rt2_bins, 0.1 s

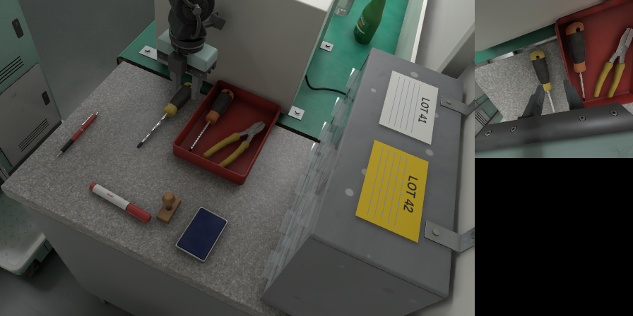R 688 112 82, 1 0 -100, 100 -8 1, 38. Camera 944 -416 676, -11 57 -82, 91 39 14

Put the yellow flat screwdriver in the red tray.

0 125 126 124 128 128 128 136
